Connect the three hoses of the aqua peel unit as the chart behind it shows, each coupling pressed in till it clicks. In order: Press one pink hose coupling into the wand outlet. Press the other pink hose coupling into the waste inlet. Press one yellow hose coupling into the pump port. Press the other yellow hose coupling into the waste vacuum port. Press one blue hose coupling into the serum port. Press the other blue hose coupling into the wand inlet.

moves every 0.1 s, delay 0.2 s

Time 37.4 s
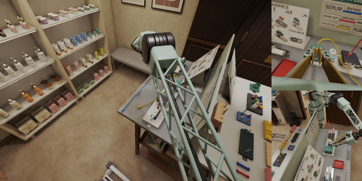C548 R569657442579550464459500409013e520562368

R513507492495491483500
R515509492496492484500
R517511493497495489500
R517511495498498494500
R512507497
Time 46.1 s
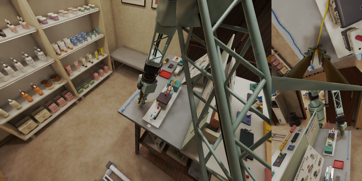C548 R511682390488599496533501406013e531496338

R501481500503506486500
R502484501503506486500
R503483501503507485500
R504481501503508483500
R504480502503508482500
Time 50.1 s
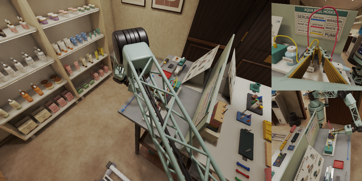C548 R546664389589518459458500409013e494553359

R500509500
hold
hold
hold
R500502500
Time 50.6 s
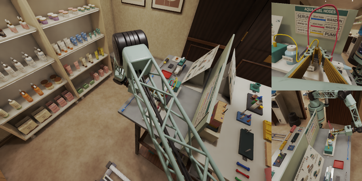C548 R546666389589517459458500409013e494555359

R500501500500500501513
hold
R500500500
hold
R499499501
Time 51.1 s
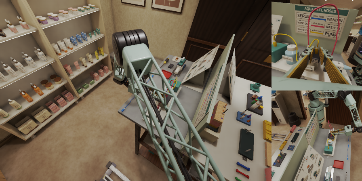C548 R546666389589518459458500409026e494554359

R494499503
R487498506
R480495512501500501500
R476493518501502502500
R479492524503505507500
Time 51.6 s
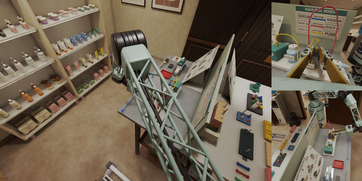C548 R541665392589519459458500409026e492555358

R484493528506509511500
R491492526508511513500
R495495524508511514500
R497496523509511513500
R499496523510512513500
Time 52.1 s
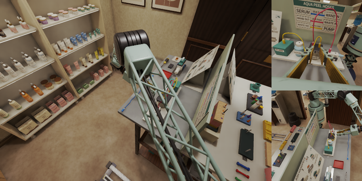C548 R532661405576540449444500417026e498554360

R500497523510512512500
R502497523510512512505
R502497524511513511500
R503497524511513511500
R503498524512513510500
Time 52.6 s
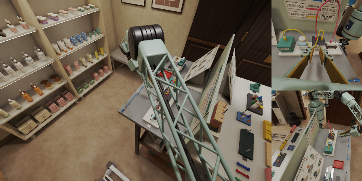C548 R532659419550565444425500434031e512551363

R504499524512514509500
R504499524512514509500
R504499524513514509500
R504499523513514508500
R505499524514515507500
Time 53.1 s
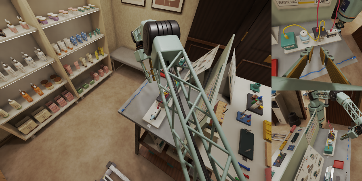C548 R533658430528581449412500452031e526547365

R506500525514515506500
R506499524514515505500
R505500524514515505500
R505501524514515504500
R506501524514515503500
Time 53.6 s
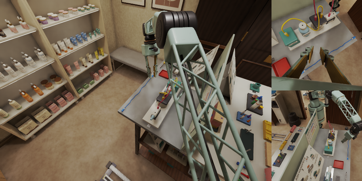C548 R536658445508594465402501480031e537539363

R506501524513515502500
R506501524514516501500
R506503524514516501500
R505503523513516500500
R506503523513516499500
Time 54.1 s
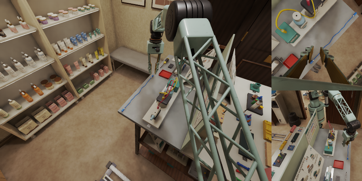C548 R539659456500599484400501506031e543531361

R506505522513516498500
R506505522512516498500
R506506522512516497500
R506507523511517496500
R505510523511517495500
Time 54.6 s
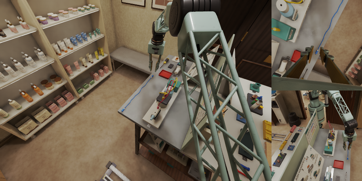C548 R542662468501600503406500535031e544527358

R505515525510515495500
R505520521507511496500
R504520515505506497500
R502515508
R501505502
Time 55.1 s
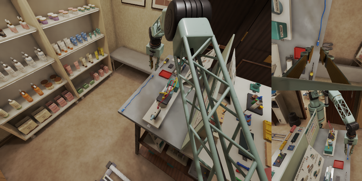C548 R544671479510599514417501556031e541535362

hold
R501501500501501500500
hold
hold
R497510497500500500496
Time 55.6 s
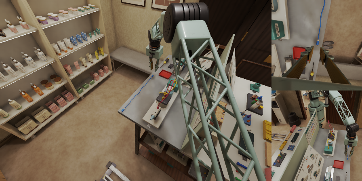C548 R544672480511598516418500557031e541535362

R494521494
R494529494
R496530495
R498528497
R499524499500500500493
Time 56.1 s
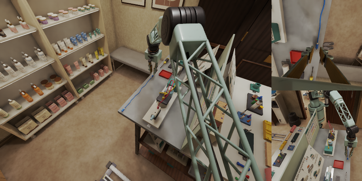C548 R542683478511598515418500557027e539539363

R499518499
R499512500
R500506500
hold
hold
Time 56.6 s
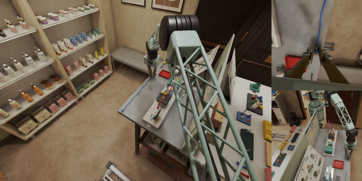C548 R542692477511598515418501557020e539545365

R500499500501500500479
hold
hold
hold
hold
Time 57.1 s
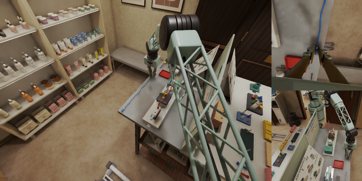C548 R542692477511598516418500557014e539544365

hold
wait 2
R500489498499499500500
R500478496499497501500
R501470491498492502500
R503472488496486502500
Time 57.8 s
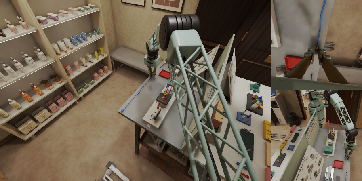C548 R542689477511598516417500556013e539540364

R504478487494483503500
R504482488492483503500
R504485489492483503500
R503485488492483502500
R503485487492483502500
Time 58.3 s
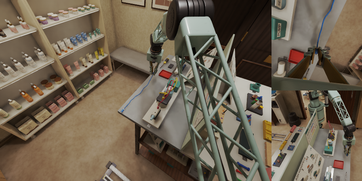C548 R543675470503600509404500528013e544531360

R503487487491484501500
R504488487491484501500
R503488486490483500500
R503488485490484500500
R502489486490484499500
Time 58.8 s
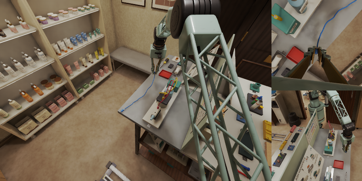C548 R545668464500600498400500500013e547531360

R502489486489484498500
R502490486489485497500
R502489485488485496500
R502489484488485495500
R502491484488485495500
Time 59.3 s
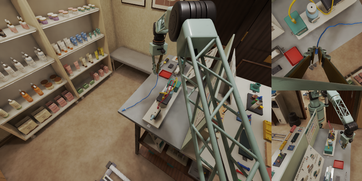C548 R546662456505598481404500471013e544535362

R502492484488485494500
R502492484488486493500
R501492483488486492500
R501494483488486491500
R501494483488486490500
